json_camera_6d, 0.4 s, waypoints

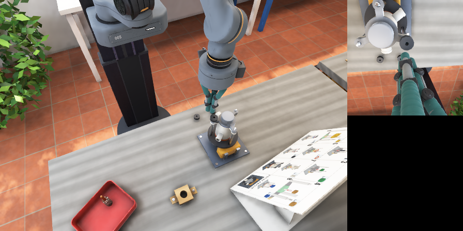R 124 -25 693, 4 58 81, -43 74 -51, 2. Base. Camera 1581, -4 -58 -81
{"arm": {"position": [0.124, -0.025, 0.693], "rotation": [0.901, 0.331, -0.281, -0.433, 0.741, -0.513], "gripper": 0.002}, "base": [0.000, 0.000, 0.000]}

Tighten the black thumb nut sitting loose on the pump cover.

{"arm": {"position": [0.134, -0.007, 0.672], "rotation": [0.982, 0.126, -0.139, -0.183, 0.801, -0.570], "gripper": 0.019}, "base": [0.000, 0.000, 0.000]}
